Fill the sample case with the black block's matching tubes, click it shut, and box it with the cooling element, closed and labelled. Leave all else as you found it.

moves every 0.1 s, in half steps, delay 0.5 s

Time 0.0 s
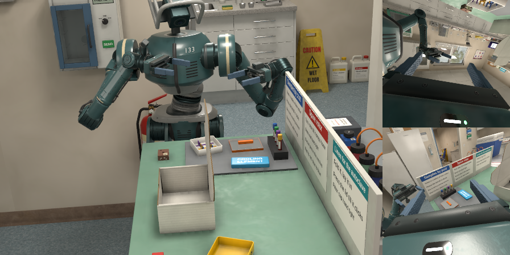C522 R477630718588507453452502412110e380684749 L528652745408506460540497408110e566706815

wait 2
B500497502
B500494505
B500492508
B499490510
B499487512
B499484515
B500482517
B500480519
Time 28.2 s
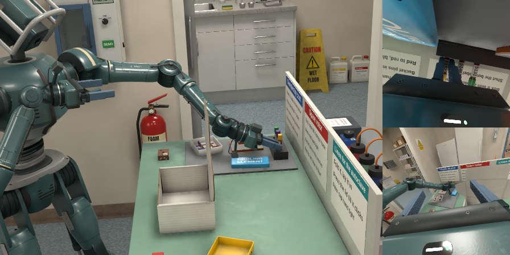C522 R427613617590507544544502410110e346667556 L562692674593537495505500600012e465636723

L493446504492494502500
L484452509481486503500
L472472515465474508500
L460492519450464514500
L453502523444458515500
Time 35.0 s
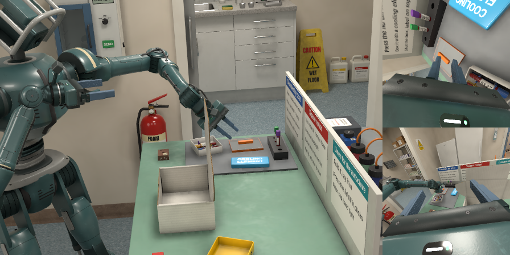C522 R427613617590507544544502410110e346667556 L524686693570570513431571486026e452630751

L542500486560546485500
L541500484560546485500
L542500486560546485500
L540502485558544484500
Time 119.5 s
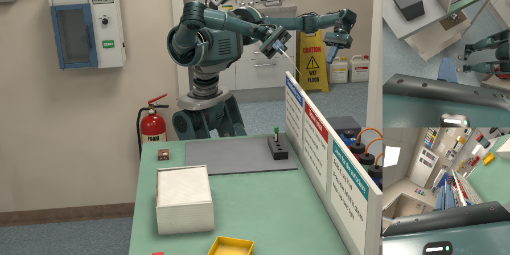C522 R561609683506500400429571496000e492584722 L631654799456577453426500568000e628632892

R407552421e404582521
R408554420
R409556422499500498500
R410556424
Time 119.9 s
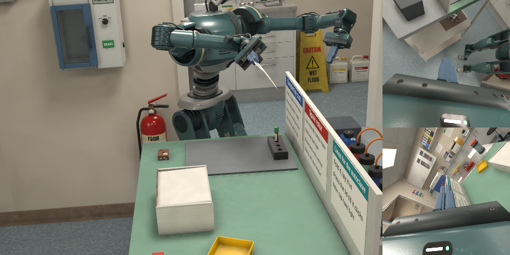C522 R538615667506501400429571497000e463600714 L631654798456577453426500568000e628632892

R410556424
R412556423
R411556421
R412554423
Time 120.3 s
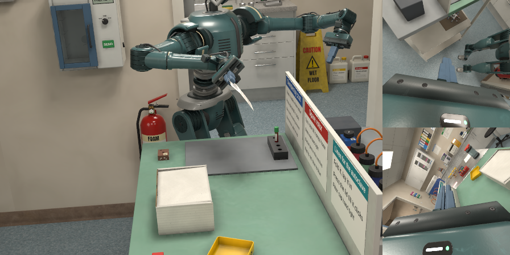C522 R517626650505500400429570496000e442619718 L631654799456577453426500568000e628632892

R413552425
R418550429500498500500
R434540443
R456528461
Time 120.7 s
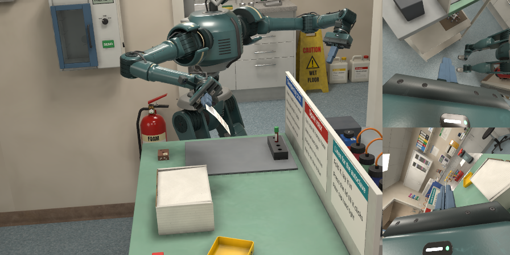C522 R497639632505500400429571496000e431627725 L631654799457577453426500568000e628632892

R480514479
hold
hold
hold
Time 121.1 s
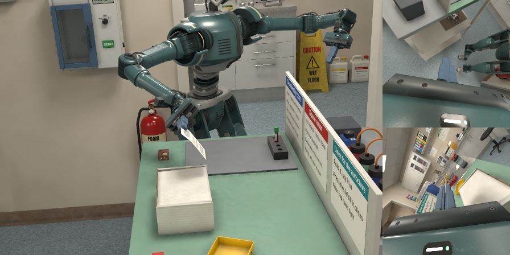C522 R479650616506500400429570496000e429628727 L631654798457577453426500568000e628632892

hold
hold
hold
R502500499
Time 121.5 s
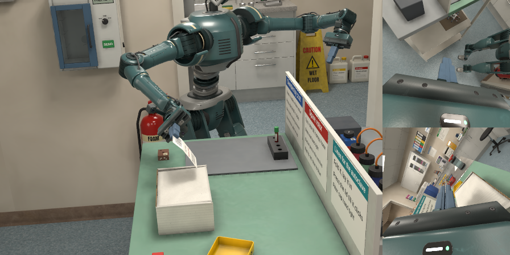C522 R474653612506500400429571496000e430627726 L631654799457577453426500568000e628632892

hold
R502500499
hold
hold
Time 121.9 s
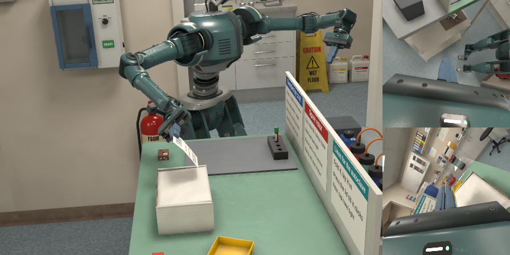C522 R475653612506500400429571496000e430627726 L631654799457577453426500568000e628632892

R503510480
R507520459498500501500
R511530458
R506536465e545508473 Le499500498
R493538479e531516485
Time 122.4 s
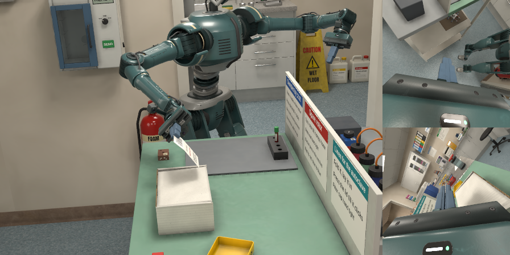C522 R475653612506500400429571496000e430627725 L631654799457577453426500568000e628632892

R483540493
R477536499
R475536500500500504500
R477538499500500509500
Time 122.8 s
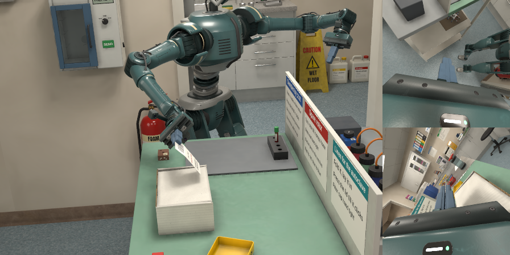C522 R477657605507500400429570495000e438626720 L631654798457577453426500568000e628632892

R483538498500500512500
R490534499498500513500
R493530499499500514500
R496518500
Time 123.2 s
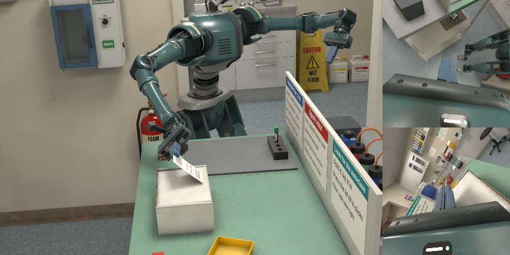C522 R474666603506500400429571495000e443629718 L631654798457577453426500568000e628632892

hold
R500500500
hold
hold
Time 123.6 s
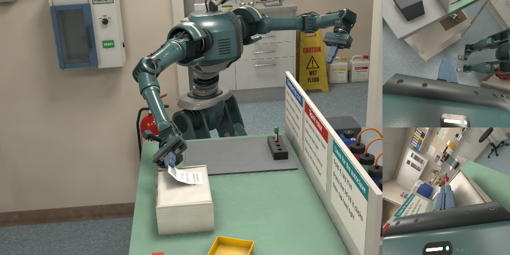C522 R470674602506500400424565495000e446631716 L631654799457577453426500568000e628632892

hold
R498500501
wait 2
R498500501500500500513
hold
